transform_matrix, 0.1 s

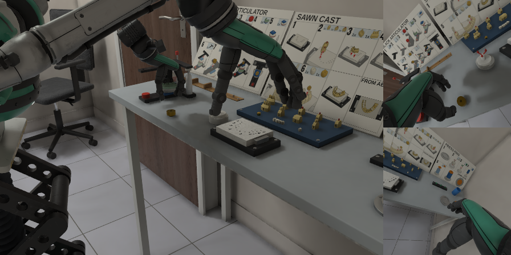R 496 -385 227, 1 0 -100, 100 0 1, 96, tips 15 -12 123, 21 106 124, 4 106 125, -13 107 122, -28 104 102. L 475 196 66, -1 0 -100, -90 -45 1, 44, tips 15 -18 125, 24 -77 126, 6 -76 125, -10 -40 66, -21 -39 60. Base. Camera 276 -902 428, 21 89 -39, 97 -25 -5
right matrix: 0.004 1.000 0.009 0.496 1.000 -0.004 -0.004 -0.385 -0.004 0.009 -1.000 0.227; gripper: 0.096; thumb: 0.015 -0.012 0.123; index: 0.021 0.106 0.124; middle: 0.004 0.106 0.125; ring: -0.013 0.107 0.122; little: -0.028 0.104 0.102
left matrix: 0.446 -0.895 -0.010 0.475 -0.895 -0.446 0.000 0.196 -0.005 0.009 -1.000 0.066; gripper: 0.044; thumb: 0.015 -0.018 0.125; index: 0.024 -0.077 0.126; middle: 0.006 -0.076 0.125; ring: -0.010 -0.040 0.066; little: -0.021 -0.039 0.060
base: 0.000 0.000 0.000

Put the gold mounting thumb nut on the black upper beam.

left matrix: 0.350 -0.937 -0.009 0.472 -0.937 -0.350 -0.007 0.183 0.004 0.011 -1.000 0.046
base: 0.000 0.000 0.001
